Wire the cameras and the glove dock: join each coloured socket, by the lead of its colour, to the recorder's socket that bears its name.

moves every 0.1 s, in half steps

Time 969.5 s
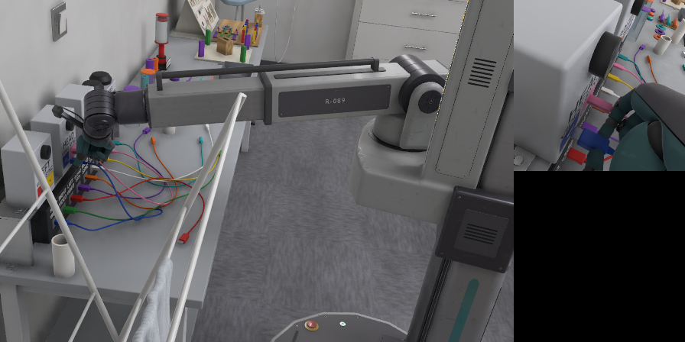C529 R411682568465593490509514599000t519534605i519559604m508532569r492528563l483531556e454631550

hold
hold
R496498503502500498500
R494498503
R492500501502500498500
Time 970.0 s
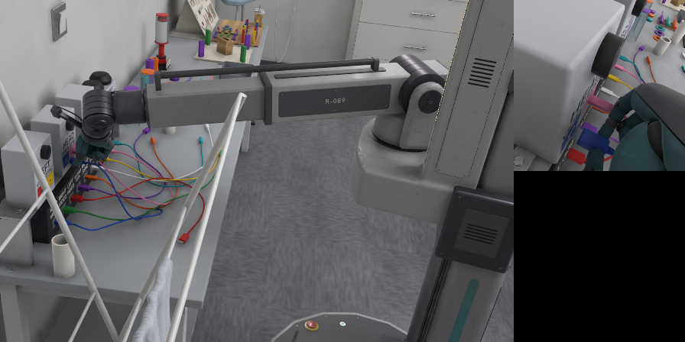C529 R410682568466593491509513599000t519534605i519559604m508532569r492528563l483531556e453631550

R492500501
R492500503
Rt501512493i502488493m499500501
R496500503t501514492i502486491
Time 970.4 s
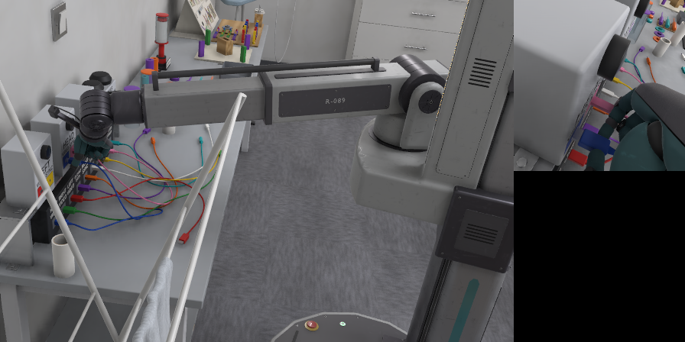C529 R409682569466594492509512599000t518534605i519560604m507532569r492528563l483531556e452631550

Rt502516490i503484489
Rt502518489i502483488
Rt503523484i504479483r500501500l501500502
R496500501494502499500t505529477i507475477
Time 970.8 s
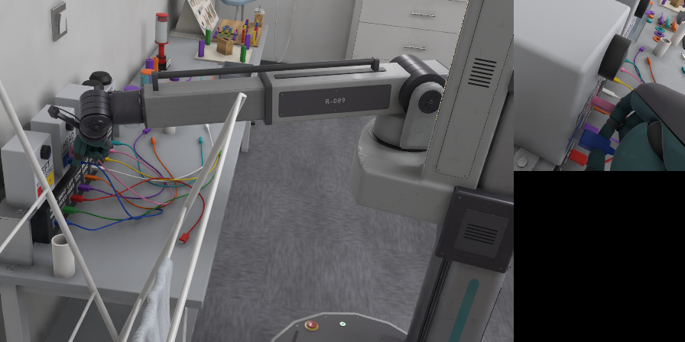C529 R409682569466594492509512599000t518534605i519559603m507532570r492528563l483531556e452631550

R496500501490504500500t505530476i507474476
R492500501492504501500t505530475
R488500502t505530475
R488500502
